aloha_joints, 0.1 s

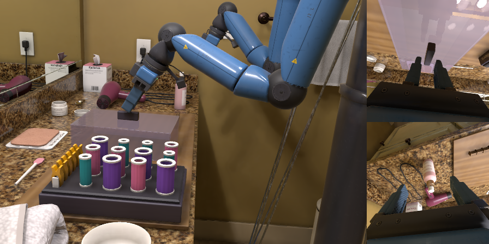R joints 49 -3 133 17 -111 -34, 355 -440 196, 39 -4 -92, 10 99 0, 94. L joints -23 7 107 -9 -85 18, 547 59 137, 50 -3 -86, 6 100 0, 30. Torso joints 795. Base. Camera 356 1045 399, 4 -96 -29, -100 -6 6
[-0.397, 0.118, 1.870, -0.163, -1.485, 0.307, 0.32, 0.853, -0.053, 2.317, 0.291, -1.946, -0.601, 1.00, 0.795, 0.000, 0.000, 0.000]

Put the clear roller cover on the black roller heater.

[-0.395, 0.107, 1.834, -0.163, -1.438, 0.313, 0.32, 0.853, -0.053, 2.317, 0.291, -1.946, -0.601, 1.00, 0.795, 0.000, 0.000, 0.000]
